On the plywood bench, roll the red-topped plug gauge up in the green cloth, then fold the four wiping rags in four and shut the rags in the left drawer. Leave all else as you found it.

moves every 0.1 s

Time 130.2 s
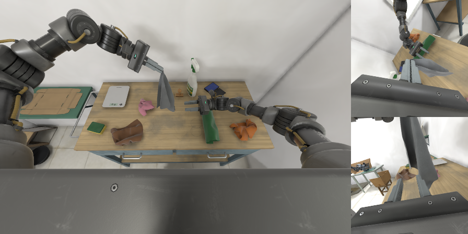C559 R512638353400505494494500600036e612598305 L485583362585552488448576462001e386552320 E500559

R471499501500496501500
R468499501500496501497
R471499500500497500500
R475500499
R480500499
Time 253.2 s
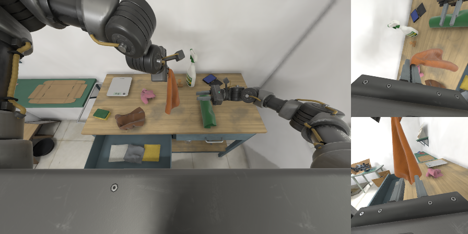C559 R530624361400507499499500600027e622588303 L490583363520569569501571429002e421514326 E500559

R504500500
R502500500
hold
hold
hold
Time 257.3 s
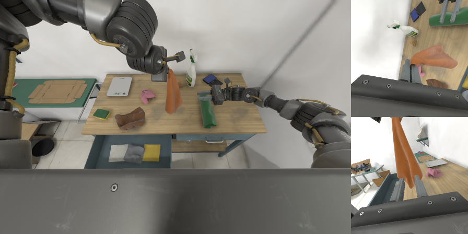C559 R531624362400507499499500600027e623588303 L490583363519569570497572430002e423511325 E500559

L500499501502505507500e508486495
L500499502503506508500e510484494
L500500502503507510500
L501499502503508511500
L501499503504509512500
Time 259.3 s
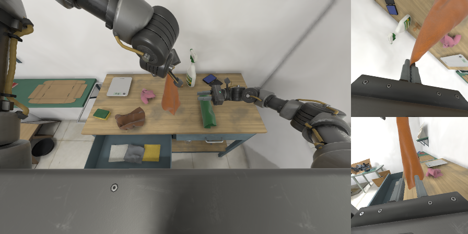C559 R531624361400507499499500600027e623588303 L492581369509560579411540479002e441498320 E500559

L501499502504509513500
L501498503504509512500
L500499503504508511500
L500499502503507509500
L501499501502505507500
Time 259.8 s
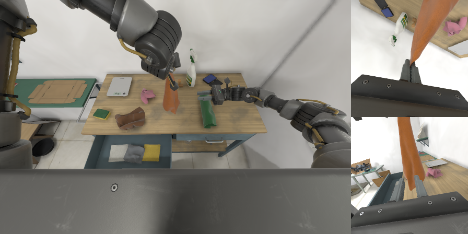C559 R531624362400507499499500600027e623588303 L493581371509557582403523494002e444497319 E500559

L501499501502504506500
L501499501502503504500
L500499500501502503500
hold
hold
hold
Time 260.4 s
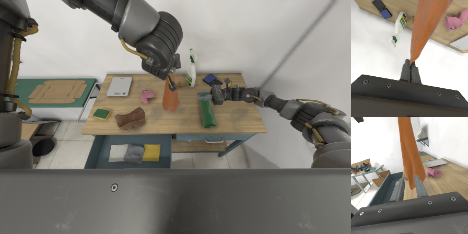C559 R531624362400507499499500600027e623588303 L493580371508556582402517498002e445497319 E500559

L500500500
hold
hold
hold
hold
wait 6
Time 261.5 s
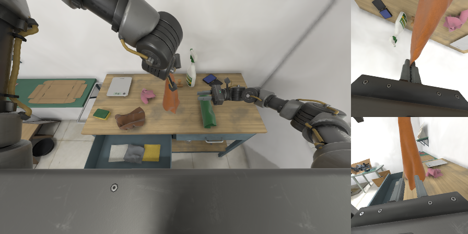C559 R531624362400507499499500600027e623588303 L493580371508556582402517498002e445497319 E500559

L500500499499501500500
L500500499498501499500
L499500498497501497500
L499500497496501496500
L499500496494501494500
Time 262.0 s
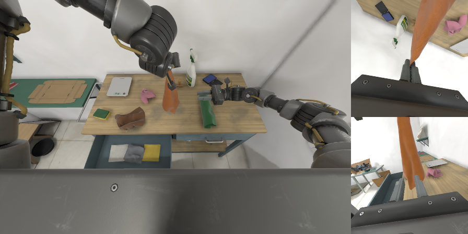C559 R531624362400507499499500600027e623588303 L493581370512560579402521498002e441497319 E500559

L499501495493501493500
L498501494491502492500
L499500493489502491500
L498500493488502489500
L499500492488503488500
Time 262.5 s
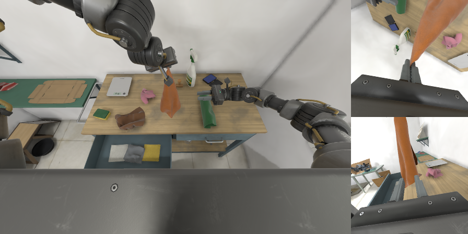C559 R531624362400507499499500600027e623588303 L492581367524570568407536496002e425499320 E500559

L498500492487503488500e461510499
L499499492487503488500e464509497
L499499492487503488500
L499499491487503488500
L499499491487503488500
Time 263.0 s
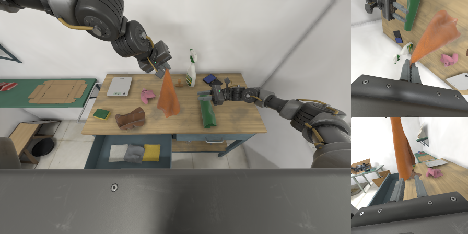C559 R531624362400507499499500600027e623588303 L492581363542576550416553490002e407505319 E500559

L498499492488502489500
L498499492487502489500
L499498492487502488500
L499498491488502489500
L499498492489502490500
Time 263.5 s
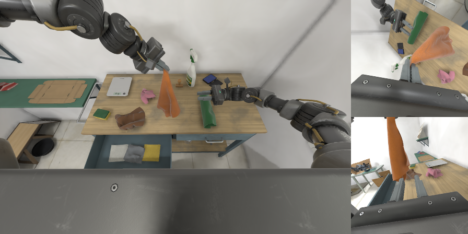C559 R531624362400507499499500600027e623588303 L491580359556575534425564481002e394513317 E500559

L499499493490502491500
L499498494491502492500
L499499495493502493500
L500499496495501495500
L500499498496501496500
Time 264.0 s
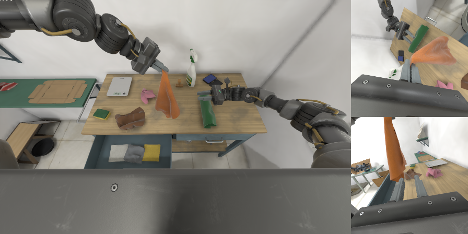C559 R531624362400507499499500600027e623588303 L491580356567571521433570474002e388519316 E500559

L500499498
L500500499499500499500
hold
hold
hold
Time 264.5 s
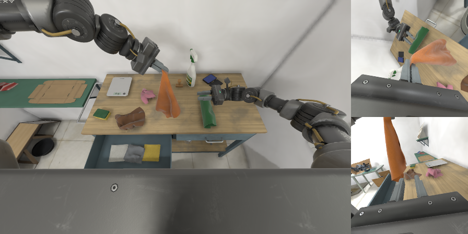C559 R531624362400507499499500600027e623588303 L491580356568570520435571473002e387520316 E500559

hold
hold
hold
hold
hold
R497499499
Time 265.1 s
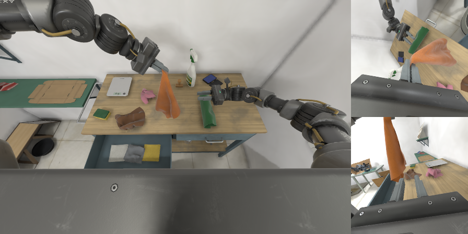C559 R531624362400507499499500600027e623588303 L491580356568571520435571473002e387520316 E500559

R493499498500499501500
R487499496500498502500
R481499495500498502500
R475499494499497503500
R472498493499497503500
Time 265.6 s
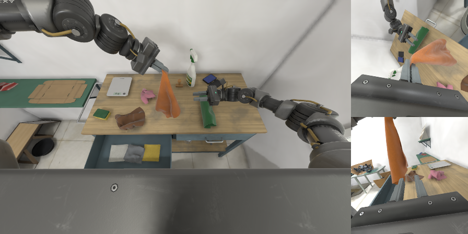C559 R525624360400505497497500600027e619590305 L491580356568571520435571473002e387520316 E500559

R473498493500497503500
R478498494500497503500
R484499495
R490500497500499501500
hold
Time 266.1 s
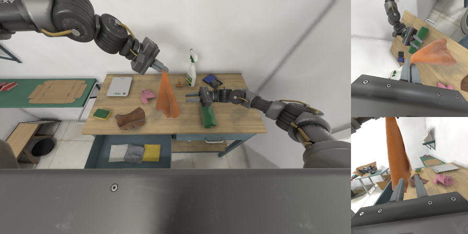C559 R513623357400500492492500600027e614594307 L491580356568571520435571473002e387520316 E500559

hold
hold
R497500499
R492500499500501500500
R485500499500503500500
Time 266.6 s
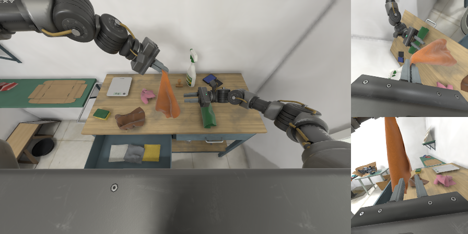C559 R511624357400500493493500600027e613594307 L491580356568571520435571473002e387520316 E500559

R480500499500504500500
R474499499500504500500
R471499499500504500500
R474500499
R479500499
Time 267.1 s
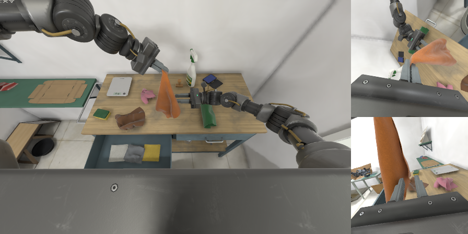C559 R499624356400500498498500600027e608599307 L491580356568571520435571473002e387520316 E500559

R484499500 L500499500
R485500500
R486500500
R486500500
R488500500
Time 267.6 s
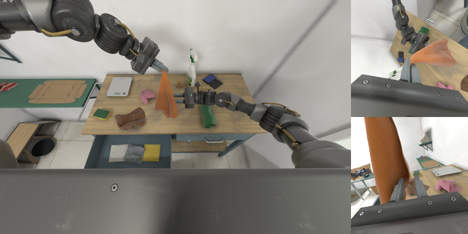C559 R491624356400500498498500600027e602600309 L491579356568571520435571473002e387520316 E500559

R491500500e495498503
R494499499
hold
hold
R500501500
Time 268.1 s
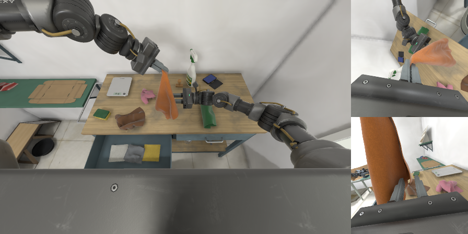C559 R489624356400500498498500600027e601600310 L491580356568571520435571473002e387520316 E500559

hold
hold
hold
hold
hold
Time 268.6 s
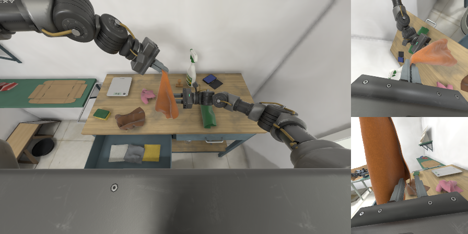C559 R489624356400500498498500600027e601600310 L491580356568571520435571473002e387520316 E500559

hold
hold
hold
hold
hold
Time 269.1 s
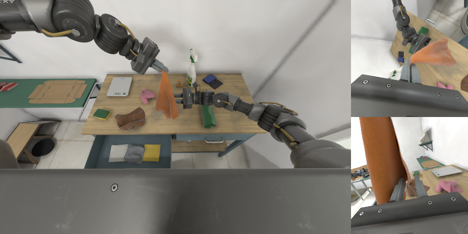C559 R489624356400500498498500600027e601600310 L491580356568571520435571473002e387520316 E500559

hold
hold
hold
hold
hold
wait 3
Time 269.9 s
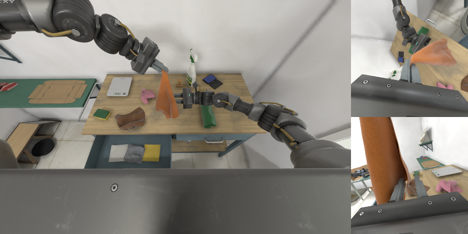C559 R489624356400500498498500600027e601600310 L491580356568571520435571473002e387520316 E500559

hold
hold
hold
R500499500500500500473
hold
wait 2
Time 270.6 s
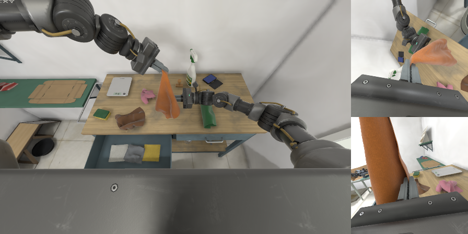C559 R489624356400500498498500600002e601600310 L491580356568571520435571473002e387520316 E500559

hold
hold
hold
hold
hold
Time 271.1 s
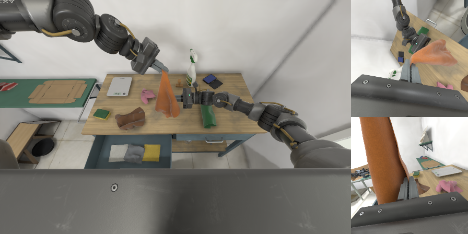C559 R489624356400500498498500600002e601600310 L491580356568571520435571473002e387520316 E500559

hold
hold
hold
hold
hold
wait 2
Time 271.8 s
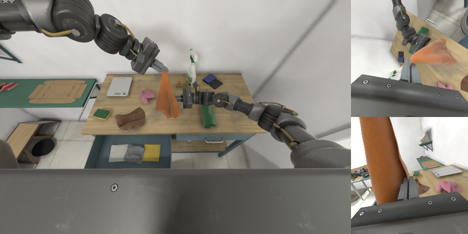C559 R489624356400500498498500600002e601600310 L491580356568571520435571473002e387520316 E500559

R502500500501501499500 L499500500500499500500
R504501499501501498500 L499501500500498500500
R507501499502502496500 L497502499499496500500
R509500499503502494500 L496503499499495500500
R513500500504503492500 L494504499499493500500
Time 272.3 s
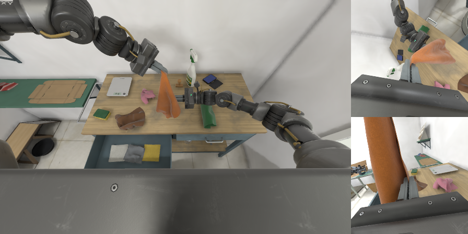C559 R492624356400507501501497600002e604598309 L489581356567571523436570469002e386521316 E500559

R515501499505503490500 L493505499499491500500
R519501499506504488500 L492506499499489500500e497498497
R521500498506505486500 L492507499499488500500e497497497
R523499499507506485500 L491508499499487500500
R523499499507506484500 L491509499499485500500
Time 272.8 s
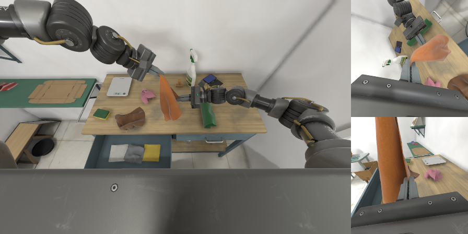C559 R502624356405528512508485599002e615590308 L485584356561571535444570455002e384520314 E500559

R521499499508506483500 L491510498499485500500
R519499498508505483500 L492511498499485501500
R517498499508506483500 L492512499499485501500
R516497499507506483500 L493511499499485500500
R515496499507506483500e506476506 L494512498499485500500
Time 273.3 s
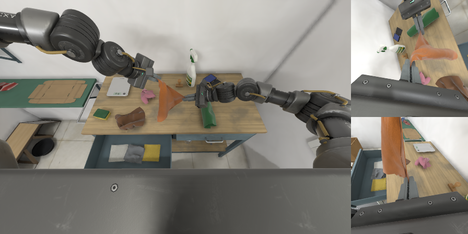C559 R511623355419552526511470595002e622580308 L481590355550572548458569441002e387520316 E500559

R515495498507506483500 L494512498498485500500
R515493498508506483500 L494513498498486501500
R515493498507506483500 L494513498499486501500
R514492498507506483500 L494514498499485501500e524490509
R513491498507506483500 L495515498499485500500e529490510
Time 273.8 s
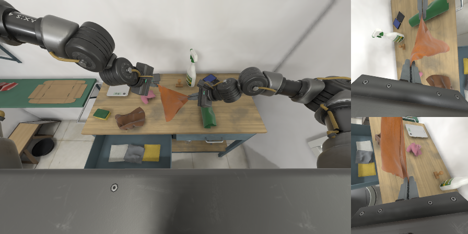C559 R518620354437567540510456589002e623568312 L478596354538573556472567431002e396518320 E500559

R512489498508506483500 L494516497498485501500e532491510
R511488498508506483500 L495515497498485501500e534493511
R510489498507506483500 L495514498499486500500e535494509
R509488498507505484500 L496514498499486500500
R507488498506505486500 L496513497499488500500
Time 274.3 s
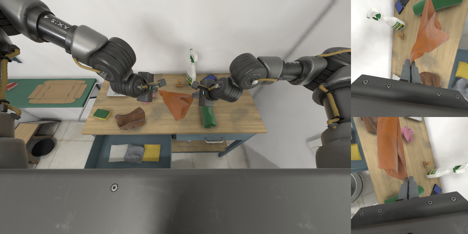C559 R524614353464575556503441581002e611553322 L476604353522575563492565425002e412514325 E500559

R506489498505505488500e461459519 L497511497499489501500
R504492498504504490500e463460515 L497510498499491501500
R503493498503503492500e467467511 L498507499500493501500
R502495499502502494500e474475507 L499506499500496500500
R502497500501501496500e483480503 L500503499500497500500
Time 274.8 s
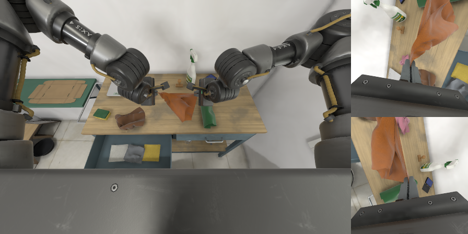C559 R525610353477575562499436577002e595537329 L475608352514575564500565424002e424514327 E500559

R501499500501501498500 L500502499
hold
hold
hold
hold
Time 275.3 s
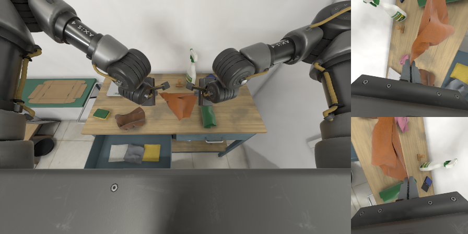C559 R526609353478575563499436577002e593533329 L475608352513576564501565424002e425514327 E500559

hold
hold
hold
hold
hold
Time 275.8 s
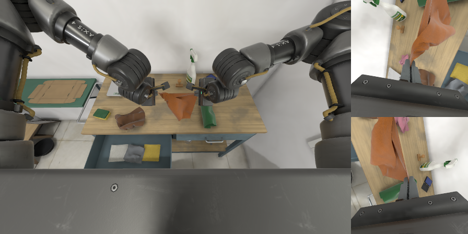C559 R526609353478575563499436577002e593533329 L475608352513576564501565424002e425514327 E500559

hold
hold
hold
hold
hold
